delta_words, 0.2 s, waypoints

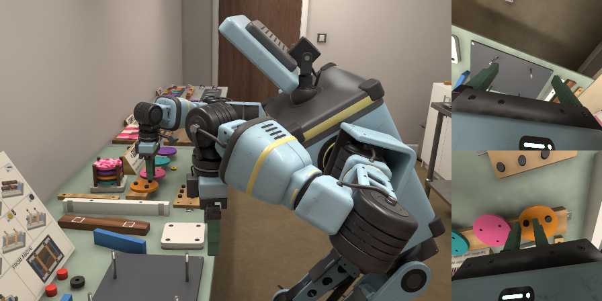R -241 539 1343, 0 100 0, -5 0 -100, 25. L -21 402 719, 0 100 0, 10 0 -100, 110. Base. Camera 604, 0 32 95, 100 -2 0

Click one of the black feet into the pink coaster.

R right 69 up 10 near 41 tipaway 0 L right 0 tipaway 0 B501501500
